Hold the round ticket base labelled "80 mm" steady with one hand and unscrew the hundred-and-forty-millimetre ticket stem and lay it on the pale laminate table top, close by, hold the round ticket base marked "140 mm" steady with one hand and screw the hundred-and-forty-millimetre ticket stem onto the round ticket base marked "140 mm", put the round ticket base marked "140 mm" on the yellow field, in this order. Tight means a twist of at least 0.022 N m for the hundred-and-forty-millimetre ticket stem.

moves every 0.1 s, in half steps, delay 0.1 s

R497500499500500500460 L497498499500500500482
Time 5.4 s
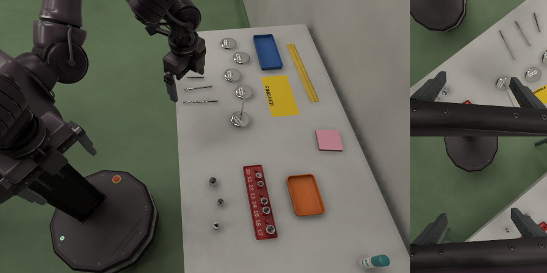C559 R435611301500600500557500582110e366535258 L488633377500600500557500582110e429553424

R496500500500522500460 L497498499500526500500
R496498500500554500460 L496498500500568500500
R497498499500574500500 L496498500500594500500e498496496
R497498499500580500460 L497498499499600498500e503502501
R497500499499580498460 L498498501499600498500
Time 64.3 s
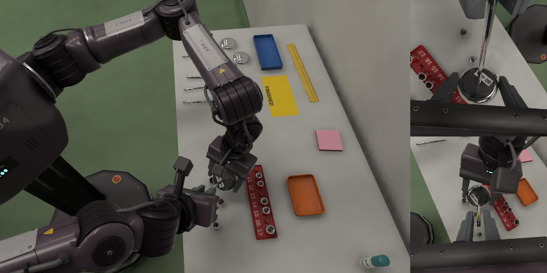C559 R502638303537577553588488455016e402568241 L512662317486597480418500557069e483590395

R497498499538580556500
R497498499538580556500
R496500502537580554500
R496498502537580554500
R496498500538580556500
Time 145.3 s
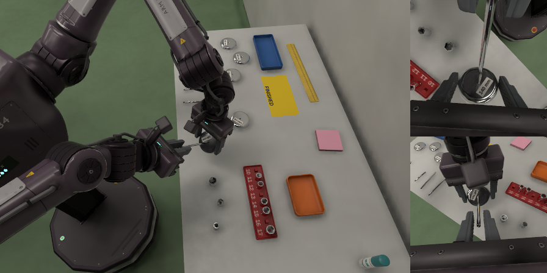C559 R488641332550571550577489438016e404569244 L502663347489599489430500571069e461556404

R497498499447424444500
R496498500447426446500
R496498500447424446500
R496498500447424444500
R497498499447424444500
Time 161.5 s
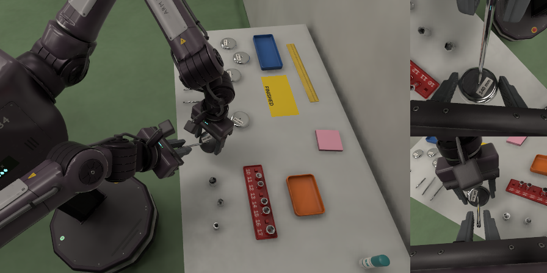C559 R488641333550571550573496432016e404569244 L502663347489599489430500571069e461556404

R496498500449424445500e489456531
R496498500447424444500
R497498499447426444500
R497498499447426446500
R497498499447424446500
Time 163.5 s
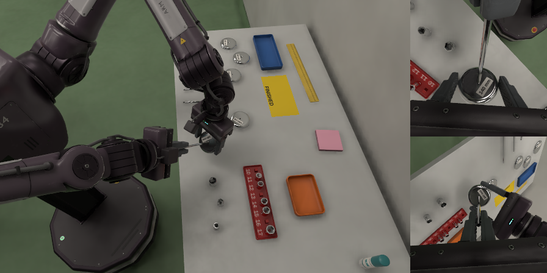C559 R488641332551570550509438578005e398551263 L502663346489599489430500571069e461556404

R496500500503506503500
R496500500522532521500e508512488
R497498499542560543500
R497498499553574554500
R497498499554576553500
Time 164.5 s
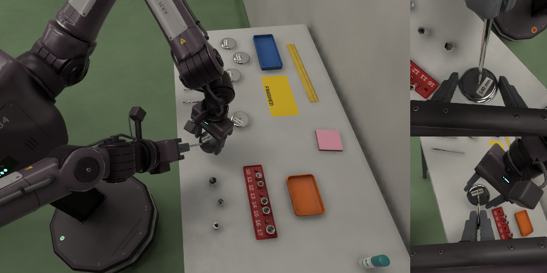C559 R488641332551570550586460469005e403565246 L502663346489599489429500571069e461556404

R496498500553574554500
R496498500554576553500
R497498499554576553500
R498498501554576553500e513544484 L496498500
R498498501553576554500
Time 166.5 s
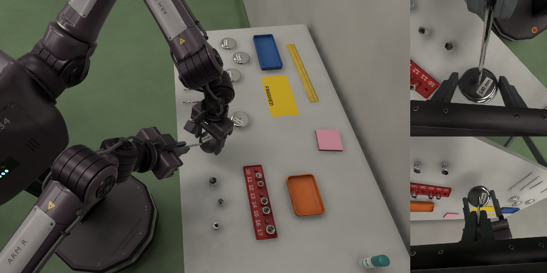C559 R488641333551570550453474584005e412616241 L502663346489599488429501571069e460557404

R497498499551570550500
R497498499530544531500e502512510
R497498499508516510500
hold
hold
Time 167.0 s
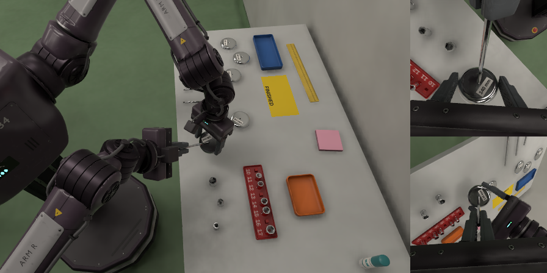C559 R488641333550570550501441581005e412620242 L502663346489599488429501571069e461557404

R497498499499500498511
hold
hold
hold
hold
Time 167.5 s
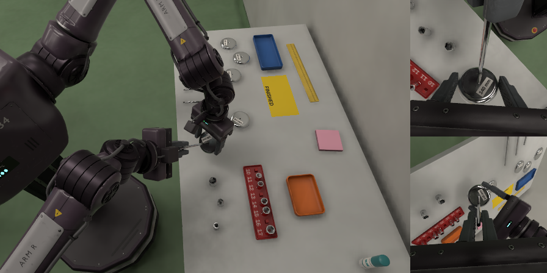C559 R488641332551570550501441581016e412620242 L502663346489599489429500570069e461557404

hold
R496498500497496497500
R496498500477470477500
R497498499458440455500
R497498499447426446500
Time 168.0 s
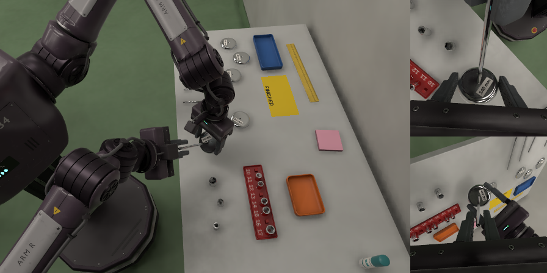C559 R488641333551570550472458586016e412617241 L502663346489599489429500570069e461557404

R496498500445424445500
R496498500447424444500
R497498499447424446500e497456486
R497498499447426446500 Le504498494
R496496500447426444500
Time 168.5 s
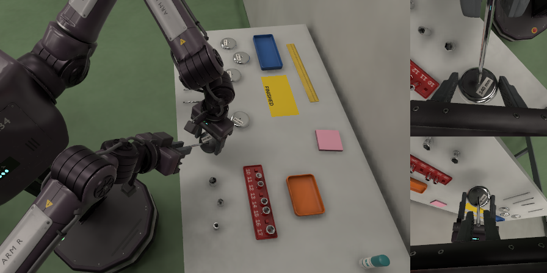C559 R488641333551570550416528546016e411605237 L502663346489599489429500570069e460557404

R496498500447424444500
R497500499447424444500
R497498499447424444500
R496498500447426444500
R496498500447426444500
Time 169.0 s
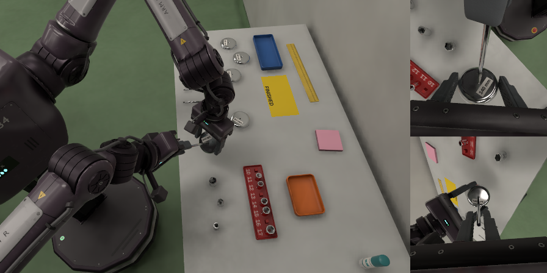C559 R488641333551570550441571461016e409593237 L502663346489599489429500571069e461556403

R496498500445424445500
R497496499447426446500e491446510
R497496499447426446500
R497498499447424444500
R496498500447424444500
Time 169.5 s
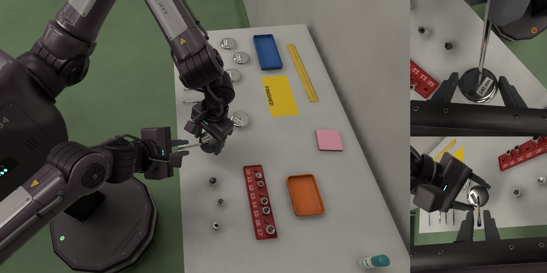C559 R488641333551570550524544414016e407579239 L502663346489599489429500571069e461556403

R496498500447424444500
R496498500447424444500
R497498499447426446500
R497498499447426446500
R496498500447424444500e490454532
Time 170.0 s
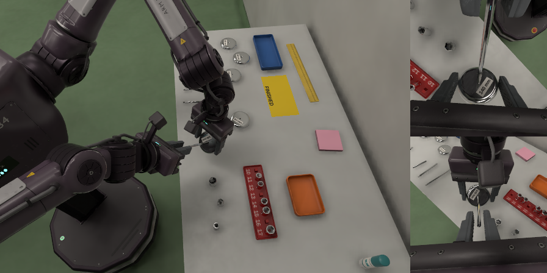C559 R488641332551570550583475451016e404568245 L502663346489599489429500571069e461556403

R496498500447424444500
R497498499447426444500
R496500500447426446500
R497498499445424445500
R497498499445424445500
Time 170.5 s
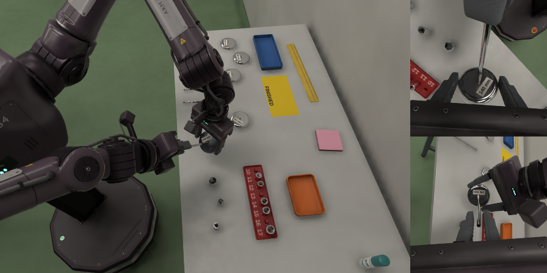C559 R488641332551570550561430536016e400556255 L502663346489599489429500571069e461556403

R498498501447424446500
R496498500451430449500e491476547
R496498500469458467500
R496498500489486489500
hold
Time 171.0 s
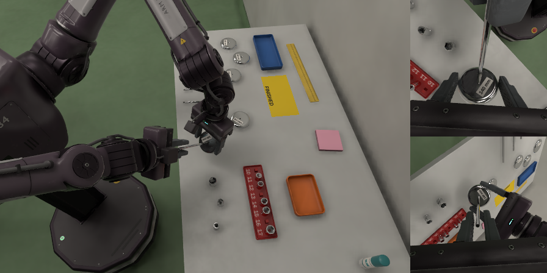C559 R488641333551570550509438578016e398550263 L502663347489599489429500571069e461556403

hold
R499498498503500501500
R499498498504500500484
R497500497502500499500
hold
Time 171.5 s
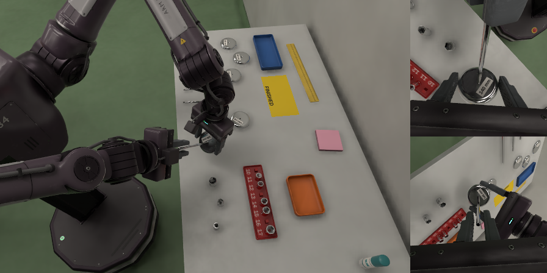C559 R488641332551570551509437577012e398551262 L502663346489599489429500571069e461556403

hold
hold
hold
R497498499503504503500
R497498499523532523500
R498498501542560545500
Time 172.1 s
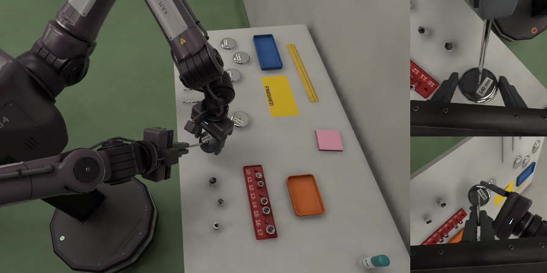C559 R488641332551569551514435574005e398552260 L502663346489599489429500571069e461556403

R497498499553572554500
R497498499553574556500
R497498499553574556500
R496498500553574556500e515538468
R496500502554576553500
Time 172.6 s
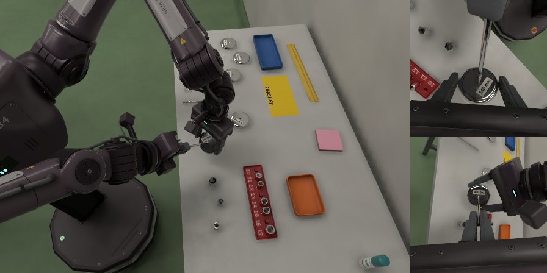C559 R488641332550570551580440505005e402561249 L502663346489599489429500570069e461556403

R496498502554576553500
R497498499553574556500
R497498499553574556500
R497498499555574555500
R497498499555574555500e511546480
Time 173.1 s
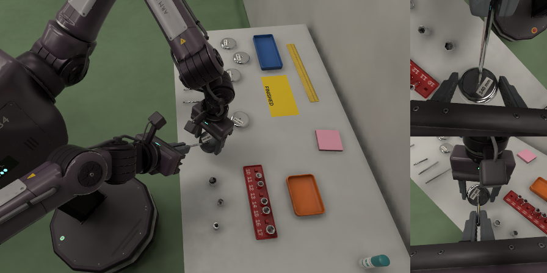C559 R488641332550570551570502428005e405574241 L502663346489599489429500571069e461556403

R498498501553574556500
R498498501553576554500
R497498499553576554500
R497498499553576556500
R497498499553576556500
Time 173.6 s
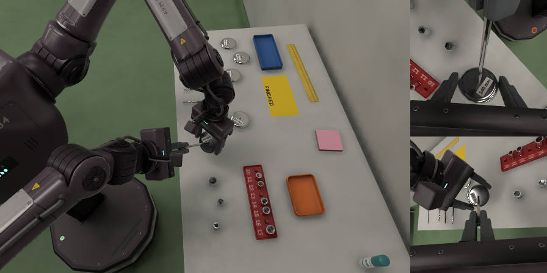C559 R488641332550570551492562422005e408587237 L502663346489599489429500570069e461556403

R497498499553574554500e510544498
R497500499553574554500
R497500499553576556500
R497498499553574556500
R497498499553574556500
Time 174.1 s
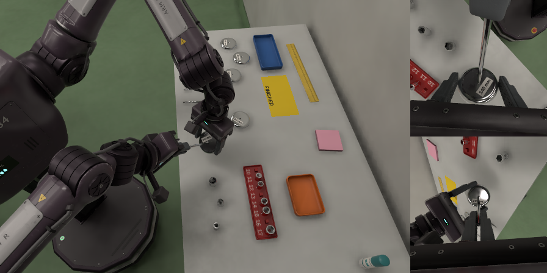C559 R488641332550569551422562492005e410600236 L502663346489599489429500570069e461556403

R497498499553574556500e507538506
R498498501553574556500
R498498501553574556500
R496498500553576556500
R497498499553576556500
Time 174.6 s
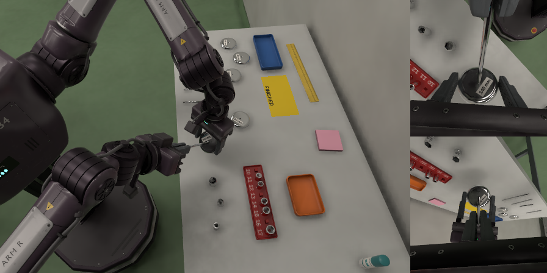C559 R488641332550570551428502569005e411612239 L502663346489599489429500570069e461556403

R497498499553574554500
R497498499553574554500
R498498501549570551500
R498498501530544531500
R497498499511516511500
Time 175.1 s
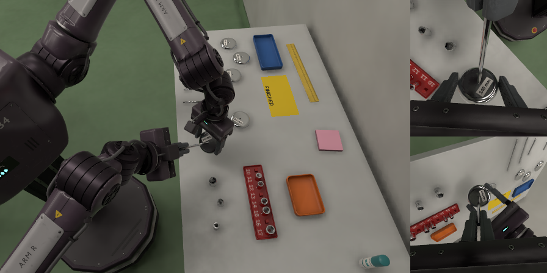C559 R488641332550570551497442582005e412622243 L502663346489599489429500570069e461556404

hold
hold
R497498499499500498511
hold
hold
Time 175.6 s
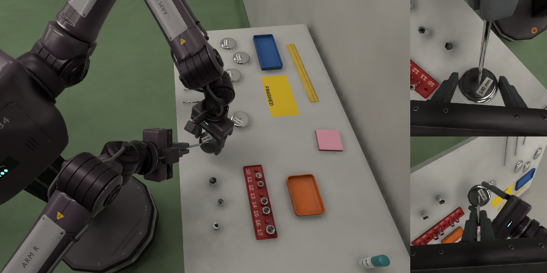C559 R488641332550569551501440580009e412622243 L502663346489599489429500570069e461556403

hold
R496498500496494495500
R496498500477468475500e497480488
R496498500458440455500
R496498500449428445500
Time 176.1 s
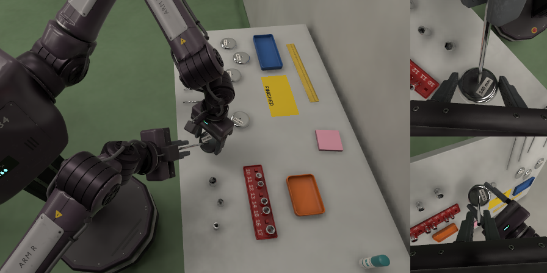C559 R488641332551569551471458586016e412618241 L502663346489599489429500571069e461556403

R496500500447426444500
R497498499447426444500
R496496502447424444500e498452490
R496498500447424444500
R497498499447426444500
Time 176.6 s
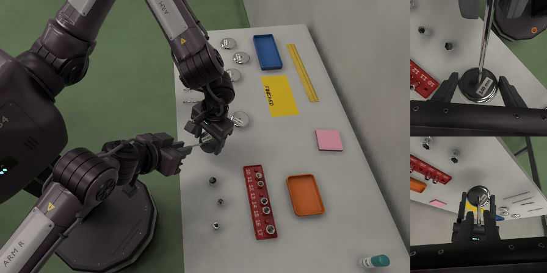C559 R488641333550570551415528545016e411606237 L502663346489599489429500571069e461556403

R497498499447426444500
R496498500446426442500
R496498500447424444500
R497498499447424444500e494452502
R497498497449426443500
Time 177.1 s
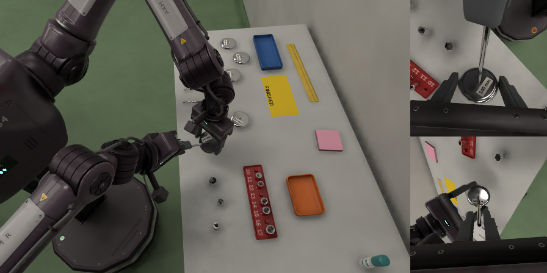C559 R488642333550570551442571460016e409594237 L502663346489599489429500570069e461556403

R495498498449426443500
R496498500447426444500
R497498499447426444500e493448514
R498498501447424444500
R496498500447424444500
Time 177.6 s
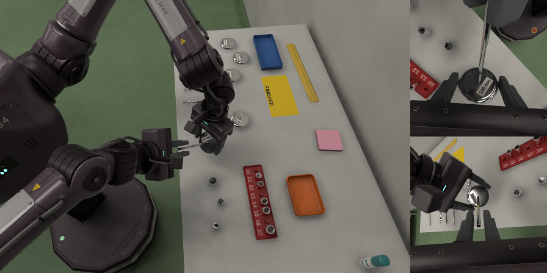C559 R488642332550570551525545414016e407580239 L502663346489599489429500571069e461556403

R496498500449426443500
R496498500449426443500
R497498499447426444500
R497498499447424444500e491454530
R496498500447424444500
